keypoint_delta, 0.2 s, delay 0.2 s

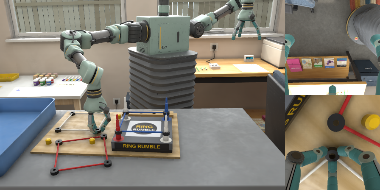R -203 501 970, 0 100 0, -99 0 -15, 20, tips 0 -19 146, 16 9 147, -15 9 146. L 576 200 1487, -1 100 0, -89 -1 -47, 142, tips 0 82 147, 71 -41 147, -71 -41 147. Base. Camera 528, -1 34 94, 100 2 0

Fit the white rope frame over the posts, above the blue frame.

R503415497481500501511500506t500515493i481489489m519489488 L500500500500500500500500500 B500500500
